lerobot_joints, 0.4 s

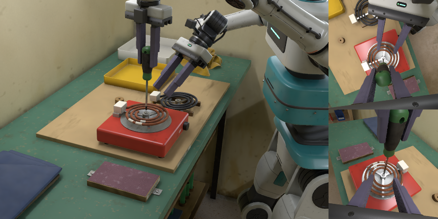R joints 63 27 -67 127 -142 86 54, 468 13 166, 60 38 -70, 53 -85 0, 50. L joints 124 7 -117 66 131 -86 102, 517 41 265, -1 -1 -100, -80 60 0, 33. Torso joints 381. Base. Camera 510 1202 714, -4 -89 -46, -100 2 4
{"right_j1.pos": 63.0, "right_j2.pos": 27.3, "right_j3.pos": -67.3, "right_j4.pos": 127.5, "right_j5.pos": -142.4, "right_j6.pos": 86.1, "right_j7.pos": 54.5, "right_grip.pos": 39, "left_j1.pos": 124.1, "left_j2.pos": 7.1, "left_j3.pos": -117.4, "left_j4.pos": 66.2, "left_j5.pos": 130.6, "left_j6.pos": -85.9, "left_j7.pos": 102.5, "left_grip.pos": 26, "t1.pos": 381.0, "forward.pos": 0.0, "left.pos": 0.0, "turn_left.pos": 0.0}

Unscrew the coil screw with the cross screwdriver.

{"right_j1.pos": 63.0, "right_j2.pos": 27.3, "right_j3.pos": -67.3, "right_j4.pos": 127.4, "right_j5.pos": -142.4, "right_j6.pos": 86.1, "right_j7.pos": 54.5, "right_grip.pos": 39, "left_j1.pos": 120.7, "left_j2.pos": 8.1, "left_j3.pos": -110.4, "left_j4.pos": 64.9, "left_j5.pos": 124.5, "left_j6.pos": -90.6, "left_j7.pos": 55.2, "left_grip.pos": 0, "t1.pos": 381.1, "forward.pos": 0.0, "left.pos": 0.0, "turn_left.pos": 0.0}
